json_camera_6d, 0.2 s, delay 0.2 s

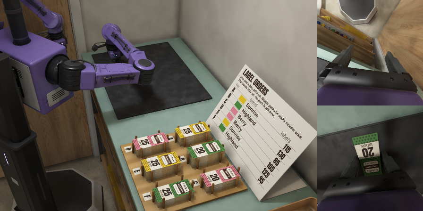R -223 -185 1782, 0 79 61, -33 -58 74, 69. L -492 -232 1752, 0 79 61, -64 -47 61, 94. Base. Camera 1831, 0 -79 -62
{"right": {"position": [-0.223, -0.185, 1.782], "rotation": [-0.944, 0.205, -0.260, -0.331, -0.579, 0.745], "gripper": 0.069}, "left": {"position": [-0.492, -0.232, 1.752], "rotation": [-0.771, 0.390, -0.502, -0.636, -0.474, 0.609], "gripper": 0.094}, "base": [0.000, 0.000, 0.000]}

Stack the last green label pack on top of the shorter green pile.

{"right": {"position": [-0.223, -0.185, 1.782], "rotation": [-0.944, 0.205, -0.260, -0.331, -0.579, 0.745], "gripper": 0.047}, "left": {"position": [-0.492, -0.232, 1.752], "rotation": [-0.772, 0.390, -0.502, -0.636, -0.474, 0.608], "gripper": 0.094}, "base": [0.000, 0.000, 0.000]}
